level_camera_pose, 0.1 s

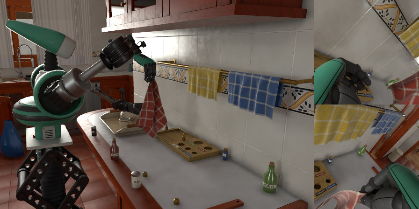R -32 183 1299, 13 99 4, 79 -8 -61, 0, tips 14 48 123, 23 53 127, 4 52 126, -12 47 121, -28 49 109. L -73 387 1446, 38 11 -92, -92 0 -38, 36, tips 15 -21 124, 21 -72 125, 4 -72 125, -13 -73 122, -28 -75 109. Base. Camera 591, 0 23 97, 100 1 0
R492546575513599504579492439000t500500500i500500500m500500500r500500500l500500500 L482597612538511408408500462036t500500500i500500500m500500500r500500500l500500500 B500500500

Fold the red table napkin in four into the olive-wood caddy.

R491547574511599503571494430000t507535479i496475488m501488493 L482597611538511408408499462036t500501500r500499500l500499500
